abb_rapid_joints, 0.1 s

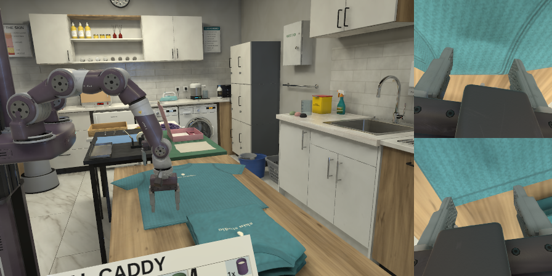R joints 16 61 17 79 0 23 -98, 482 -310 866, -1 0 -100, 99 -14 -1, 78. L joints 9 58 22 77 0 23 -90, 493 258 870, 0 0 -100, -99 -16 0, 76. Torso joints 826. Base. Camera 370 -1300 1346, 27 94 -22, 96 -28 -4
T_ROB_R: MoveAbsJ [16.0,60.5,17.5,79.1,0.0,23.3,-97.8], vmax, fine, tool0;
T_ROB_R: g_MoveTo 78.0;
T_ROB_L: MoveAbsJ [9.2,57.6,21.6,77.2,0.3,23.4,-90.3], vmax, fine, tool0;
T_ROB_L: g_MoveTo 76.5;
Set_torso [825.5];
Set_base [0.0,0.0,0.0];

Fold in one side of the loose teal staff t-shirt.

T_ROB_R: MoveAbsJ [15.7,63.8,16.4,75.5,0.1,24.3,-102.0], vmax, fine, tool0;
T_ROB_R: g_MoveTo 75.0;
T_ROB_L: MoveAbsJ [11.3,60.9,20.5,73.7,0.6,24.3,-97.2], vmax, fine, tool0;
Set_base [0.1,0.0,0.0];
